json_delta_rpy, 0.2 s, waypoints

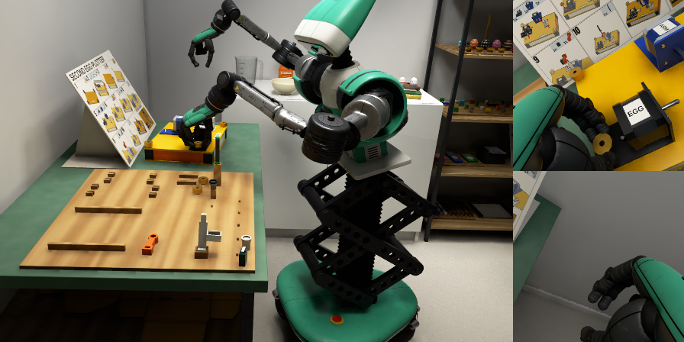R 480 -419 1053, 0 0 -100, 92 -39 0, 26, tips 15 26 124, 24 68 125, 7 67 125, -10 40 66, -22 39 59. L 550 75 913, -6 -16 -99, -96 30 1, 17, tips 16 -30 124, 23 -62 124, 6 -62 124, -9 -41 57, -21 -41 52. Base. Camera 684 1410 1378, -21 -90 -38, -98 21 3

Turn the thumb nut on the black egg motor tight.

{"right": {"position": {"x": 0.9, "y": 0.0, "z": -0.4}, "rotation": {"roll": 0.0, "pitch": -0.1, "yaw": -0.8}, "thumb": {"thumb_x": 0.2, "thumb_y": -0.4, "thumb_z": 0.0}, "ring": {"ring_x": 0.0, "ring_y": 0.0, "ring_z": -0.9}, "little": {"little_x": 0.6, "little_y": -0.1, "little_z": -0.9}}, "left": {"position": {"x": 2.4, "y": 0.4, "z": 0.2}, "rotation": {"roll": -0.6, "pitch": -0.2, "yaw": -25.8}, "grip": 0.02, "thumb": {"thumb_x": 0.1, "thumb_y": -16.7, "thumb_z": -5.0}, "index": {"index_x": -1.0, "index_y": 2.1, "index_z": -0.6}, "middle": {"middle_x": -0.1, "middle_y": 3.9, "middle_z": -1.1}, "ring": {"ring_x": -0.1, "ring_y": 0.4, "ring_z": 0.6}, "little": {"little_x": 0.5, "little_y": 0.5, "little_z": 0.8}}, "base": {"forward": 0.1, "left": -0.4, "turn_left": 0.0}}
